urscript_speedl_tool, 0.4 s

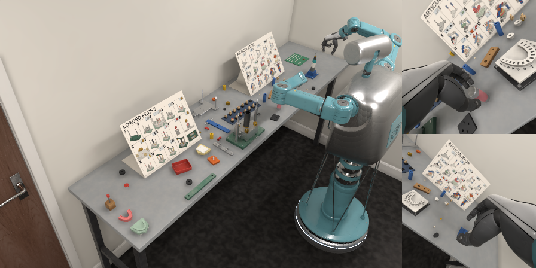R 785 1091 2089, 0 100 1, -74 -1 67, 25, tips 15 19 124, 15 74 126, 7 43 74. L 487 1311 1884, 0 100 0, 75 0 -66, 39, tips 15 -20 125, 24 -73 125, 7 -74 125. Base. Camera 1388, 0 64 76, 100 0 0

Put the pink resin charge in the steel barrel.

speedl(in_tool([0.000, 0.000, 0.000, 0.00, 0.00, 0.00]), a=5) # right
rq_move(190) # right
set_thumb([0.000, 0.000, 0.000]) # right
set_index([0.000, 0.000, 0.000]) # right
set_middle([0.000, 0.000, 0.000]) # right
speedl(in_tool([0.000, 0.000, 0.000, 0.00, 0.00, 0.00]), a=5) # left
rq_move(191) # left
set_thumb([0.000, -0.021, 0.000]) # left
set_index([0.000, 0.017, 0.000]) # left
set_middle([0.000, 0.021, 0.000]) # left
set_base([0.000, 0.000, 0.000])
